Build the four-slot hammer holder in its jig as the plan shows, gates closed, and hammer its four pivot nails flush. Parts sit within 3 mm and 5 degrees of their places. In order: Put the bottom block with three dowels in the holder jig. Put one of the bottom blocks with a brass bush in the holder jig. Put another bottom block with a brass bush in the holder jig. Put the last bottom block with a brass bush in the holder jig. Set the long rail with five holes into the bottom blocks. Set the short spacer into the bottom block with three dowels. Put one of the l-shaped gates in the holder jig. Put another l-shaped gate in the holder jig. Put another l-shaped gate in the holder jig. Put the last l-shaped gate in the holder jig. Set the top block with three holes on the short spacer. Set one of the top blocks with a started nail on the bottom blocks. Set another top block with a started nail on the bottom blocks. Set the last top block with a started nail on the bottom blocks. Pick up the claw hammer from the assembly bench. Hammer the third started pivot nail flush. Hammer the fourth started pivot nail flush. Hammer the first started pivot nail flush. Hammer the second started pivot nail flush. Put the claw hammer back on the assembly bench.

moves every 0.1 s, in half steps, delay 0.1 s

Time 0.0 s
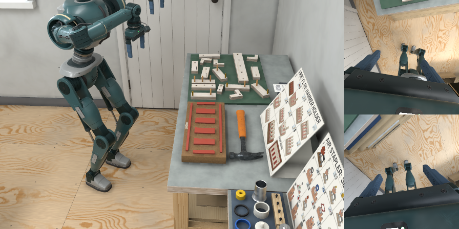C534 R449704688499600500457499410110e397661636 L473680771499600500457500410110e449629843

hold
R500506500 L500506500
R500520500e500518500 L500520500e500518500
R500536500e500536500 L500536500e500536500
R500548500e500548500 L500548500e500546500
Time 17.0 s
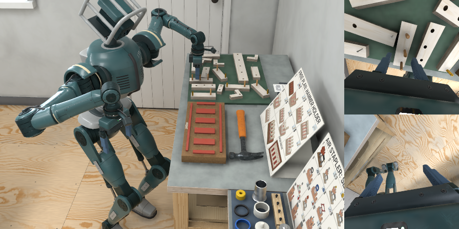C534 R444718522499600500442500419110e374687515 L526750702499600499495499400054e477684757

L500526502
L502512500
hold
hold
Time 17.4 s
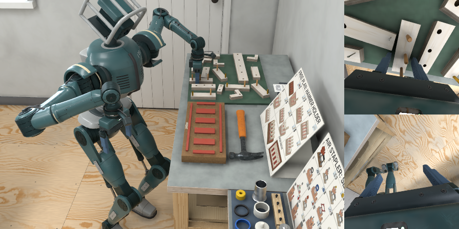C534 R444718522499600500442500419110e374687515 L526755702499600499495499400054e478684756

L500498500498500500474
hold
L500500500500500500500
hold
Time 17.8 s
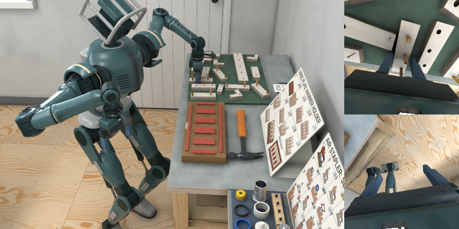C534 R444718522499600500442500419110e374687515 L527755702499600499495499400042e478684757

hold
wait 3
L500492500
L500478500
L500454500
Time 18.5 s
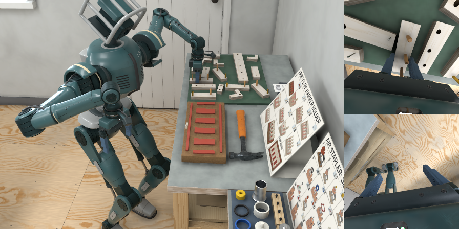C534 R444718522499600500442500419110e374687515 L527755702499600499495499400037e478683757

L500434498e488504503
L501420486e508510500
L504416468e534512498
L511434437e578514490
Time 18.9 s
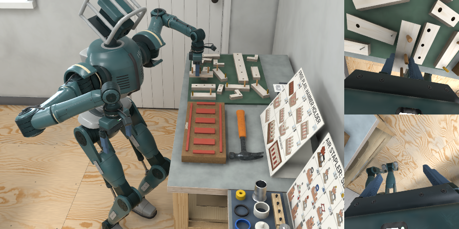C534 R444718522499600500442500419110e374687515 L527742701499600499494499400037e477684757

L515458407
L518480391500500500500
L516492387
L516496389498500498500
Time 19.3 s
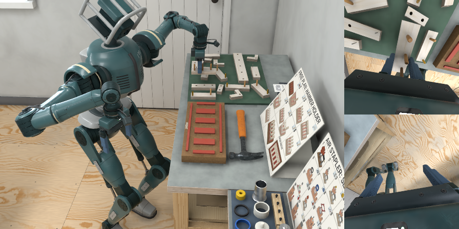C534 R444718522499600500442500419110e374687515 L530732681499600500494500400037e506689748

L516498387
L516500389
L514500387
L512498387
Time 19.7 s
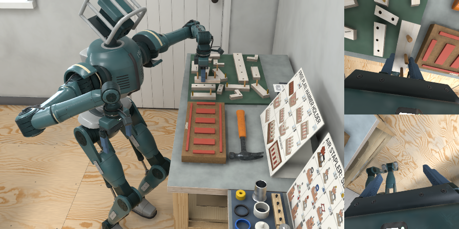C534 R444718522499600500442500419110e374687515 L532732661499600500494500400037e525695733

L510498387498502500500e568512386
L508500387e554492391
Re500500500 L506500388498502498500e542472397
L504498390e532472394
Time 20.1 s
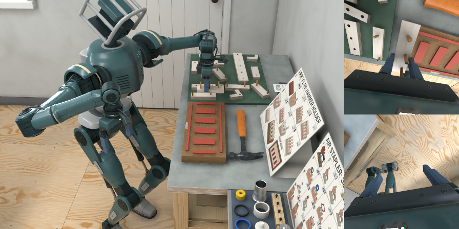C534 R444718522499600500442500419110e374687514 L534732637499600500493500400037e540698708

L500498388e526476394
L496502390500502500500e514476395
L494500388e506476391
L488500391
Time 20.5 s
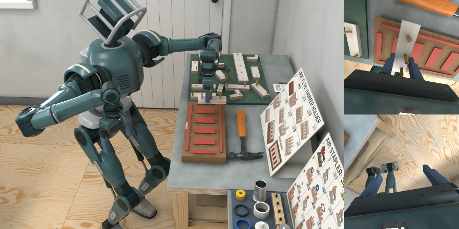C534 R444718522499600500442500419110e374687515 L534732613499600500493500400037e545693685

L484500389
L480498391498502498500
L476500391
L472502391
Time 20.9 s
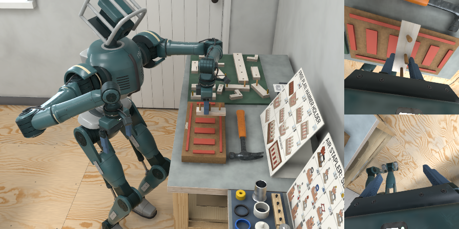C534 R444718522499600500442500419110e374688514 L531732590500600501492501400037e543691662

L470506392498502500500
L470512396
L472520401e447496409
L477532417
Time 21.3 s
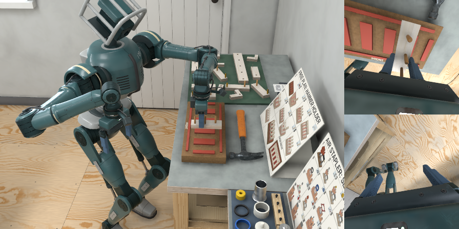C534 R444718522499600500442500419110e374687514 L524733565500600500491500400037e531690635

L485540439
L494538466500502500500
L499528486
L502514498
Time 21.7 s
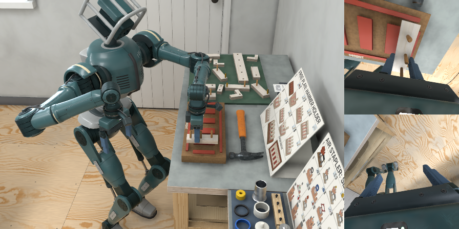C534 R444718522499600500442500419110e374687515 L521741553501600501491501400037e525693627

L500506500498500500500
hold
hold
L504504500
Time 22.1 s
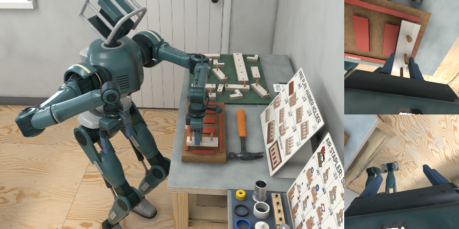C534 R444718522499600500442500419110e374687515 L521742553500600500491500400037e525693628

L508510502
L510514501500498500500
L508514502
L504508502
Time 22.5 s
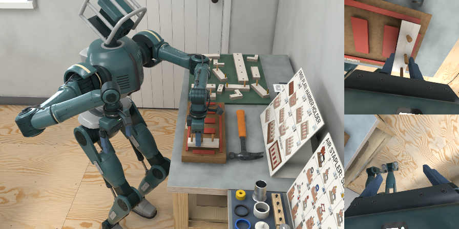C534 R444718522499600500442500419110e374687515 L522744553500600500491500400037e525694628

hold
hold
L500500500
L502502500500500502500
L502506500
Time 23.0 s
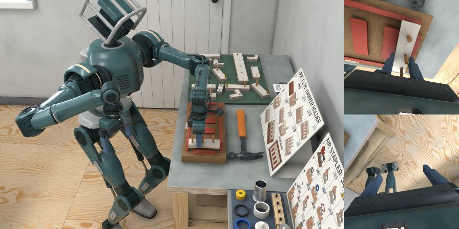C534 R444718522499600500442500419110e374687515 L522745554500600500491500400037e525695628

L500508500
L500510500
L500512500
L500512500
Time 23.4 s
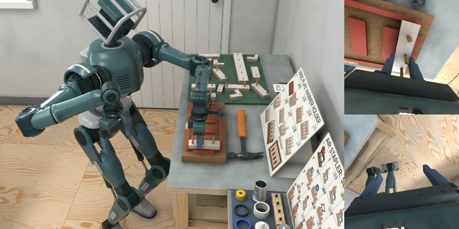C534 R444718522499600500442500419110e374687515 L522747554500600500491500400037e525696628

L500510500
L500510500
L500512500
L500512500
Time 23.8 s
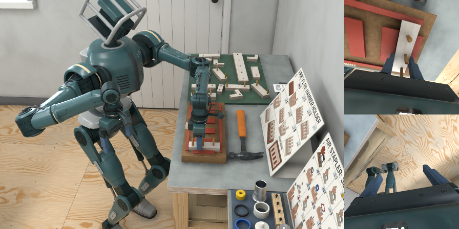C534 R444718522499600500442500419110e374687515 L522749554500600500491500400037e525697628

L500516500
L500500500
hold
hold
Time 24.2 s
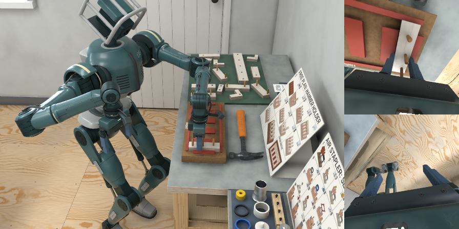C534 R444718522499600500442500419110e374687515 L522749554500600500491500400037e525697628

hold
hold
hold
L500500500500500500512
hold
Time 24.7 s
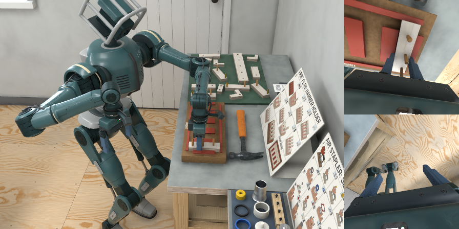C534 R444718522499600500442500419110e374687515 L522749554499600500491500400042e525697628

hold
hold
L500498500
L500490500
L500474500
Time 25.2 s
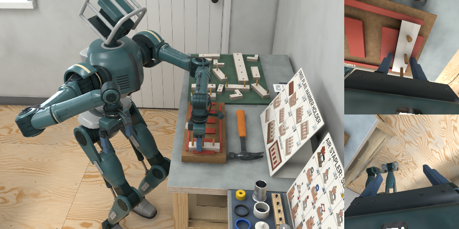C534 R444718522499600500442500419110e374687515 L522749554499600500491500400049e526697628

L500450500
L500430506
L506422530500506500500
L513428557500512500500
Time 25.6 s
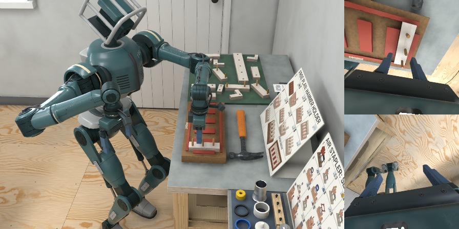C534 R444718522499600500442500419110e374687515 L522737555500600499491499400049e526693628

L519450585500516500500e552478577
L522474603500520500509
L524488613502524500500e554498607
L526496615502524500500e544486612
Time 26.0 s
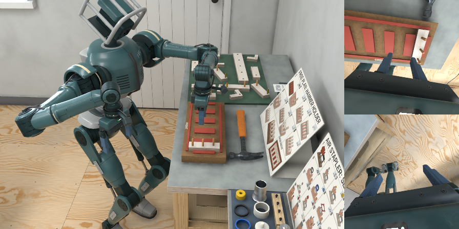C534 R444718522499600500442500419110e374687515 L527728573500600499478499402053e536688643

L524500613502524500500e534486612
L524502615502524500500
L524502615502524500500
L524502615502524502500
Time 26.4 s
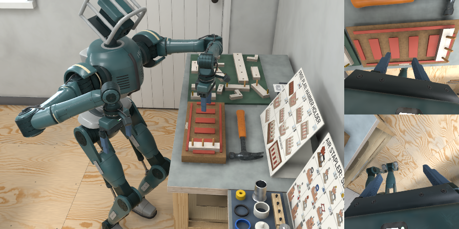C534 R444718522499600500442500419110e374687515 L532727597500600499462499408058e544687667

L524502615502524502500
L524502615502522500500
L522502615502522500500
L522502615502524500500e472506614
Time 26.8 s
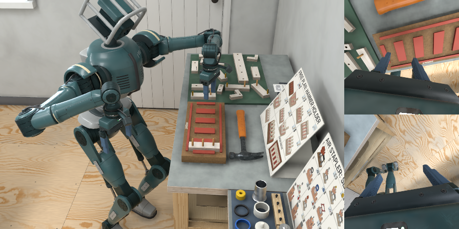C534 R444718522499600500442500419110e374687515 L537727621500600499447499415058e545690691

L524502615502524500500e462502612
L524502615502524502500
L524502615502524502500
L524502613502522500500
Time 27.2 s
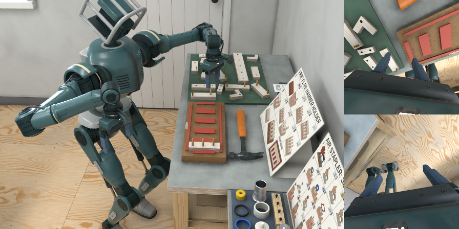C534 R444718522499600500442500419110e374687515 L542728645500600499433499426058e537691715

L522500613502522500500
L522500613502524500500
L522500613502524500500
L524500613502522500500
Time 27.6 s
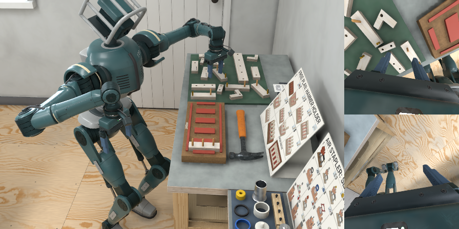C534 R444718522499600500442500419110e374687515 L548728672500600499420499440058e519692738

L524500613502522500500
L524502613502524500500
L522506613502524500500
L522512611502524500500e442504531
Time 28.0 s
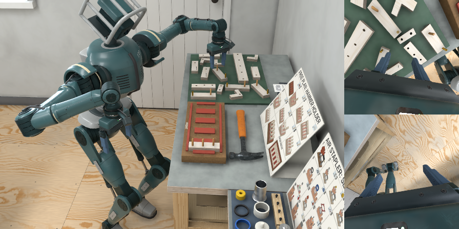C534 R444718522499600500442500419110e374687515 L553728693500600499412500453058e507692747

L522524609502522502500
L522538599502520500500
L516552573502516500500
L509558546502510500500
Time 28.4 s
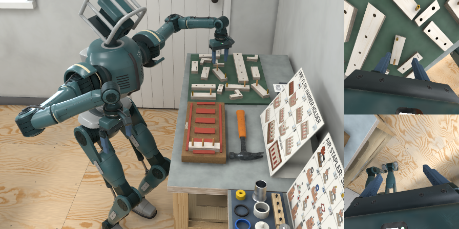C534 R444718522499600500442500419110e374687515 L558736716500600499405500468058e494692753

L505546520
L502532506500502500500
hold
L500504498
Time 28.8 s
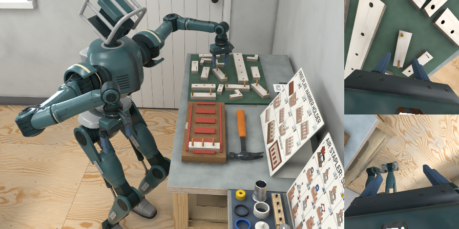C534 R444718522499600500442500419110e374687515 L559743719499600500405499470058e493691754

hold
hold
L500506500
L500516502
L500530502500498500500
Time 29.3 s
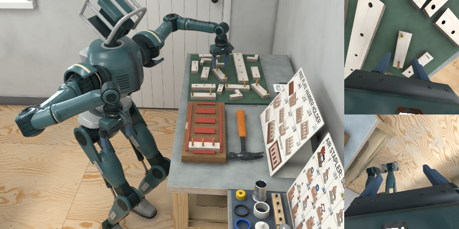C534 R444718522499600500442500419110e374687515 L559744719500600500405500470058e493691754

L500540502e496506502
L500542500
L502538500
L502530500
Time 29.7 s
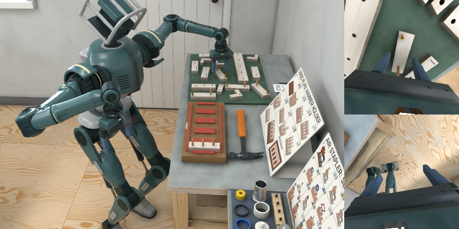C534 R444718522499600500442500419110e374687515 L559752719500600500405500469058e493692754

L500520500
hold
L500502500
hold
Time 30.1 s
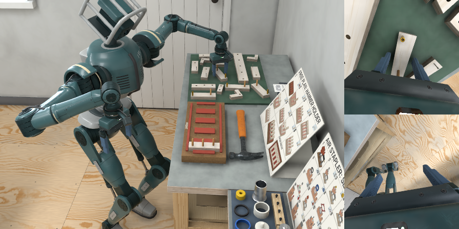C534 R444718522499600500442500419110e374687515 L559756719500600500405500469058e493692754

L500500500498500500470
hold
hold
hold
hold
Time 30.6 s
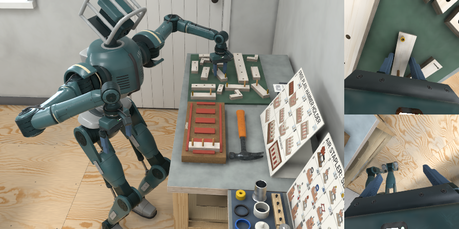C534 R444718522499600500442500419110e374687515 L559756719500600499405499469039e493692754

hold
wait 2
L500490500
L500478500
L500454500
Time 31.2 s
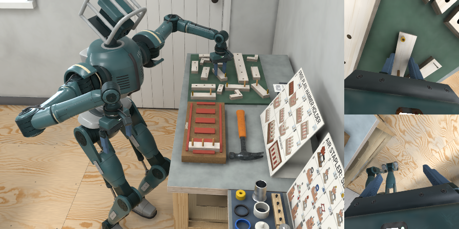C534 R444718522499600500442500419110e374687515 L559754719500600499405499469037e493692754

L500434498
L498412494502502500500
L495404482502506500500
L489412455500518500500e530508490
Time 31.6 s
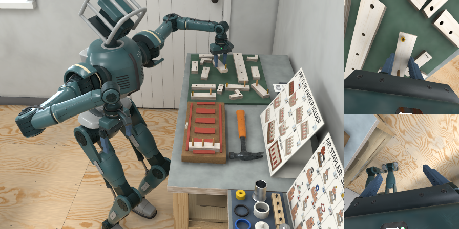C534 R444718522499600500442500419110e374687515 L558736717500600499404500471037e494691753

L486432425500528500500
L483456403500536500500
L480476395500540500500
L480488391500544500500
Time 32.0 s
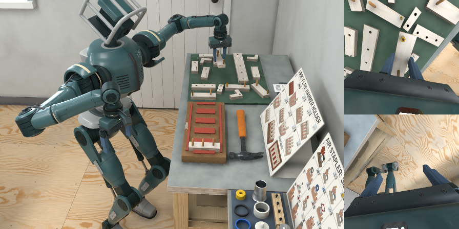C534 R444718522499600500442500419110e374687515 L555726701500600499400500491037e500692751

L480496389500544500500
L480498389500542500500
L480500391500542500500
L480500391500542500500
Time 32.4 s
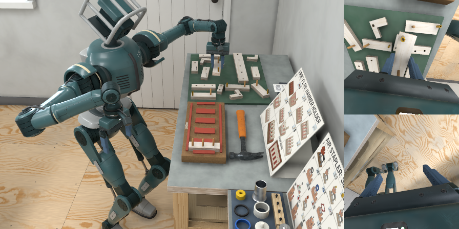C534 R444718522499600500442500419110e374687515 L550725678500600500403500523037e514692742

L480500389500544502500
L480500389498542502500e568496420
L478500387498542500500e563494416
L478500389500542498500e559494409
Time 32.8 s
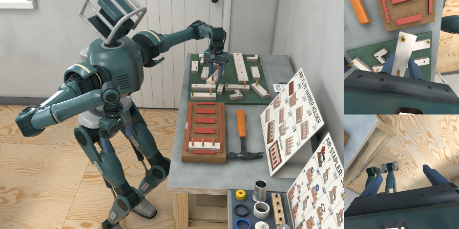C534 R444718522499600500442500419110e374687515 L546725655499600500415499552037e530692727

L480500389500544500500e553494403
L480500389500542500500e546496395
L478498389498542500500e536490394
L478500391498542500500e526480396
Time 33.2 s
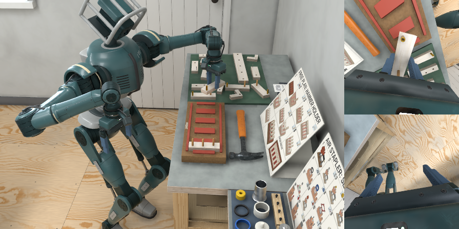C534 R444718522499600500442500419110e374687515 L541725631500600501435499576037e541691706

L480500391500544500500e518480397
L480500389500544500500e512488391
L478500389500542500500e504496394
L478500391498542500500e494492392
